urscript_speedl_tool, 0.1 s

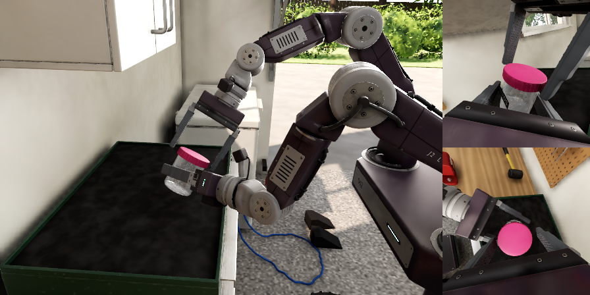R -59 328 696, -50 81 -30, -86 -48 16, 100. L -91 375 686, -75 11 65, 60 51 61, 79. Camera 515, 1 41 91, 100 -2 0

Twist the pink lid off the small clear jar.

speedl(in_tool([-0.007, 0.003, -0.004, -0.09, 0.02, 1.31]), a=5) # right
rq_move(24) # right
speedl(in_tool([-0.036, 0.052, -0.005, -0.21, -0.22, -0.66]), a=5) # left
rq_move(94) # left
